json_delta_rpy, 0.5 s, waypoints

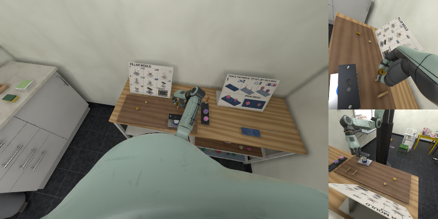R 610 -222 178, 1 0 -100, 86 50 1, 18, tips 20 37 149, 31 75 150, 9 75 150, -13 52 68. Camera 97 -13 979, 51 -10 -86, -19 -98 0

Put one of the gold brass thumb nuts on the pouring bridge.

{"arm": {"position": {"x": -74.5, "y": -18.5, "z": 7.3}, "rotation": {"roll": 0.2, "pitch": 0.5, "yaw": 0.1}, "grip": 0.03, "thumb": {"thumb_x": 0.7, "thumb_y": 15.7, "thumb_z": -4.2}, "index": {"index_x": -1.6, "index_y": -7.6, "index_z": -2.5}, "middle": {"middle_x": -0.4, "middle_y": -7.8, "middle_z": -3.0}, "ring": {"ring_x": 0.0, "ring_y": 0.1, "ring_z": 0.0}}}
